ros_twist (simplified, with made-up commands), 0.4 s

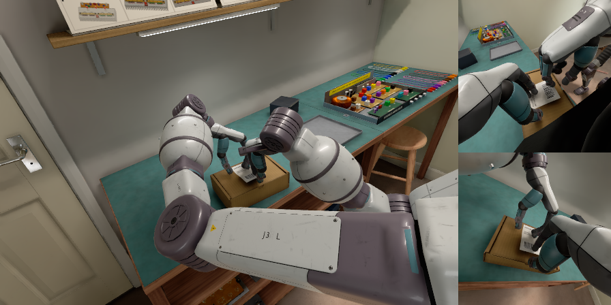R 659 113 909, 3 2 -100, 94 -35 2, 7, tips 21 38 153, 24 77 154, 9 54 93. L 748 130 898, -36 12 -93, 13 99 8, 42, tips 21 -27 153, 30 -89 155, 6 -89 154. Base. Camera 159 499 1431, 72 -42 -56, -57 -82 -11

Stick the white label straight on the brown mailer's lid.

right_twist: {linear: {x: -0.042, y: -0.099, z: 0.039}, angular: {x: -0.02, y: -0.16, z: 0.16}}
right_gripper: {position: 0.007}
right_thumb: {thumb_x: 0.000, thumb_y: 0.000, thumb_z: 0.000}
right_index: {index_x: 0.000, index_y: 0.000, index_z: 0.000}
right_middle: {middle_x: 0.000, middle_y: 0.000, middle_z: 0.000}
left_twist: {linear: {x: 0.000, y: 0.002, z: 0.015}, angular: {x: 0.00, y: 0.00, z: 0.00}}
left_gripper: {position: 0.049}
left_thumb: {thumb_x: 0.000, thumb_y: 0.000, thumb_z: 0.000}
left_index: {index_x: 0.000, index_y: 0.000, index_z: 0.000}
left_middle: {middle_x: 0.000, middle_y: 0.000, middle_z: 0.000}
cmd_vel: {linear: {x: 0.000, y: 0.000}, angular: {z: 0.000}}
